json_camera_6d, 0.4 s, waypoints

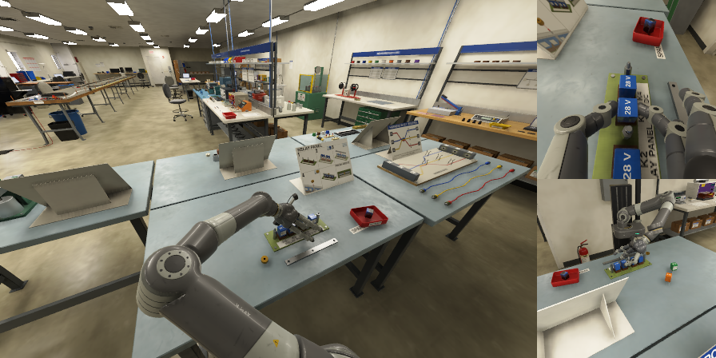R 166 200 868, 72 36 59, 41 47 -78, 25, tips 0 -24 175, 30 95 177, 0 25 178, -30 95 176. Base. Camera 696, 0 -84 -54
{"arm": {"position": [0.166, 0.200, 0.868], "rotation": [0.562, -0.807, -0.184, 0.413, 0.466, -0.783], "gripper": 0.025, "thumb": [0.000, -0.024, 0.175], "index": [0.030, 0.095, 0.177], "middle": [0.000, 0.025, 0.178], "ring": [-0.030, 0.095, 0.176]}, "base": [0.000, 0.000, 0.000]}

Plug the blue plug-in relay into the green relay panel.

{"arm": {"position": [0.165, 0.199, 0.867], "rotation": [0.561, -0.807, -0.183, 0.414, 0.466, -0.782], "gripper": 0.018, "thumb": [0.000, -0.025, 0.175], "index": [0.030, 0.095, 0.177], "middle": [0.000, 0.026, 0.178], "ring": [-0.030, 0.095, 0.176]}, "base": [0.000, 0.000, 0.000]}
